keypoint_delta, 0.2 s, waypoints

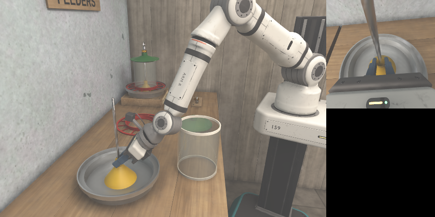R -153 441 639, -73 68 13, 17 0 99, 22. Base. Camera 1296, 0 37 93, 100 1 0

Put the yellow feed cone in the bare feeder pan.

R500503499499503485504502517 B500500500
